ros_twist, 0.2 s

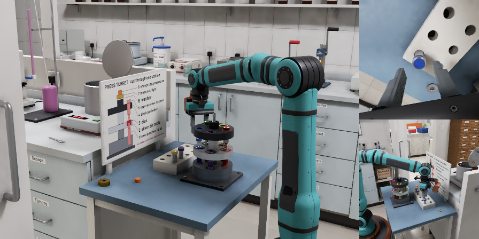R 626 -157 923, 0 0 -100, 50 87 0, 43. Camera -548 1196 1442, 67 -70 -26, -72 -69 1

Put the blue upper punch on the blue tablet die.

twist: {linear: {x: 0.002, y: 0.001, z: -0.032}, angular: {x: 0.00, y: 0.00, z: 0.00}}
gripper: {position: 0.043}
